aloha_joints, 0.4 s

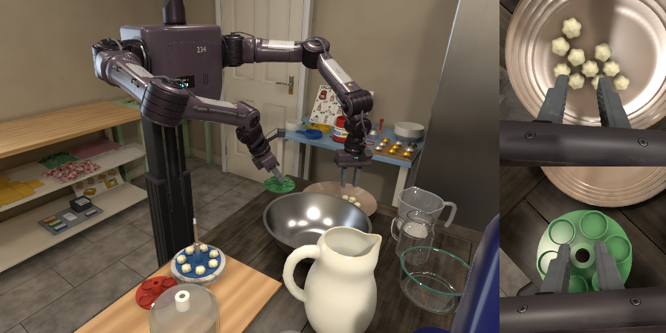R joints 79 7 -109 102 -42 -30 -67, 380 164 106, 26 46 -85, 86 -50 0, 24. L joints 92 42 -119 71 -63 10 -99, 557 329 88, 0 0 -100, -64 -76 0, 30. Torso joints 909. Base. Camera 1023 -602 618, -65 63 -43, 70 72 0
[1.601, 0.732, -2.085, 1.244, -1.101, 0.172, -1.723, 0.27, 1.386, 0.115, -1.906, 1.775, -0.728, -0.526, -1.170, 0.22, 0.909, 0.000, 0.000, 0.000]

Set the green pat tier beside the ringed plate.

[1.600, 0.732, -2.085, 1.244, -1.101, 0.173, -1.723, 0.27, 1.295, 0.078, -2.000, 1.660, -0.575, -0.541, -1.286, 0.17, 0.909, 0.000, 0.000, 0.000]
